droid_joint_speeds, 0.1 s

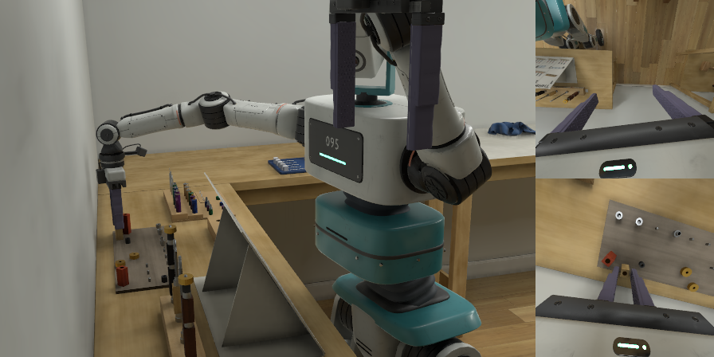R joints 99 65 -119 44 108 -78 -20, 456 -653 57, 0 0 -100, 7 100 0, 28. L joints 150 5 112 44 29 116 129, 383 485 508, 0 0 -100, 0 100 0, 128. Torso joints 384. Base. Camera 770 1033 635, -41 -87 -27, -90 43 -2

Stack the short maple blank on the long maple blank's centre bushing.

[-0.12, 0.01, 0.03, -0.01, 0.05, 0.12, 0.00, 0.78, 0.00, 0.00, 0.00, 0.00, 0.00, 0.00, 0.00, 0.00, 0.000, 0.000, 0.000, 0.00]
